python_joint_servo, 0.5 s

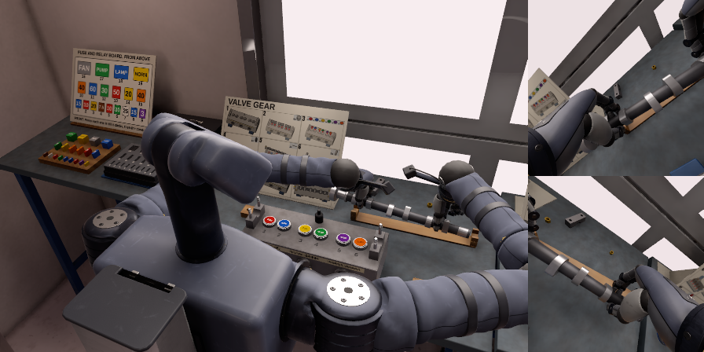R joints 81 59 -82 94 68 -66 43, 604 -316 90, -13 6 -99, 99 -5 -13, 18, tips 15 30 124, 23 63 125, 7 63 125, -10 41 57, -21 40 52. L joints 83 0 -89 77 38 -80 77, 615 -113 97, 15 3 -99, -99 7 -15, 18, tips 15 -32 124, 25 -64 126, 6 -66 124, -10 -41 57, -22 -41 51. Torso joints 621. Base. Camera -322 -331 874, 71 40 -58, 43 -90 -8
right.servo_j([1.419, 1.024, -1.436, 1.640, 1.188, -1.156, 0.747])
right.gripper.move(0.018)
right.move_thumb(0.015, 0.030, 0.124)
right.move_index(0.023, 0.063, 0.125)
right.move_middle(0.007, 0.063, 0.125)
right.move_ring(-0.010, 0.041, 0.057)
right.move_little(-0.021, 0.040, 0.052)
left.servo_j([1.449, -0.007, -1.556, 1.352, 0.665, -1.392, 1.352])
left.gripper.move(0.018)
left.move_thumb(0.015, -0.032, 0.124)
left.move_index(0.025, -0.064, 0.126)
left.move_middle(0.006, -0.066, 0.124)
left.move_ring(-0.010, -0.041, 0.057)
left.move_little(-0.022, -0.041, 0.051)
torso.move(0.621)
base.move(0.000, 0.000, 0.000)

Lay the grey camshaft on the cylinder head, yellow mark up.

right.servo_j([1.544, 1.037, -1.428, 1.934, 1.180, -1.343, 0.959])
right.gripper.move(0.003)
right.move_thumb(0.019, 0.061, 0.111)
right.move_index(0.021, 0.046, 0.119)
right.move_middle(0.005, 0.046, 0.117)
right.move_ring(-0.010, 0.042, 0.056)
right.move_little(-0.022, 0.041, 0.051)
left.servo_j([1.523, 0.210, -1.487, 1.788, 0.720, -1.622, 1.471])
left.gripper.move(0.003)
left.move_thumb(0.019, -0.063, 0.110)
left.move_index(0.021, -0.045, 0.118)
left.move_middle(0.005, -0.058, 0.120)
left.move_ring(-0.010, -0.042, 0.056)
left.move_little(-0.021, -0.041, 0.051)
torso.move(0.623)
